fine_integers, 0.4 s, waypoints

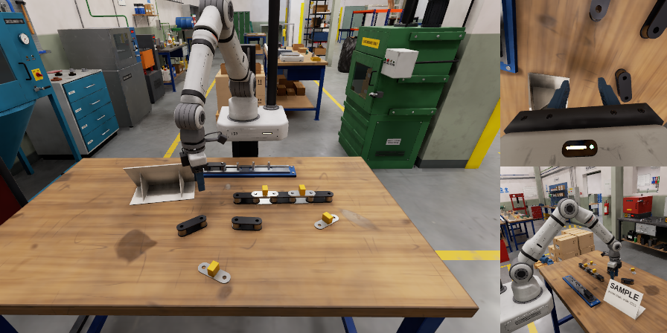R 595 -135 95, -1 0 -100, 93 36 -1, 52. Base. Camera 1267 33 551, -86 0 -51, 0 100 -1
59535,-13538,9457,-17667,-25851,101,5158,0,0,0

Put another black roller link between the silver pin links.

69146,-14519,7779,-15158,-27467,-38,5158,-3,0,0
